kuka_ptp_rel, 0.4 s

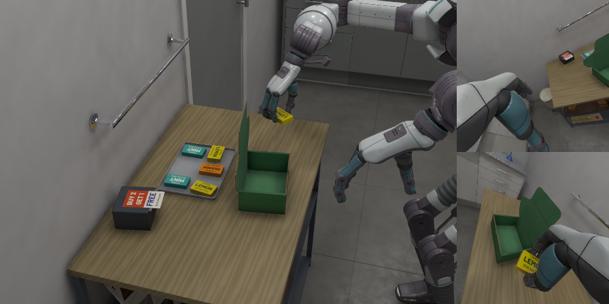R joints 106 50 -76 121 63 -67 37, 669 -76 188, 0 -1 -100, 81 59 0, 43, tips 22 26 153, 30 89 155, 6 90 154. L joints 40 78 31 108 81 -97 11, 556 611 427, 0 0 -100, -100 0 0, 119, tips 21 14 152, 30 -130 154, 6 -130 154. Torso joints 421. Base. Camera 862 1434 1128, -1 -81 -59, -100 3 -2

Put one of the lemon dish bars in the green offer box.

R: PTP_REL {A1 0.12, A2 -10.12, A3 -2.05, A4 -8.51, A5 3.49, A6 4.05, A7 -10.81}
R: GRIP(28.5)
L: PTP_REL {A1 0.00, A2 -0.05, A3 0.10, A4 0.11, A5 -0.03, A6 -0.10, A7 0.05}
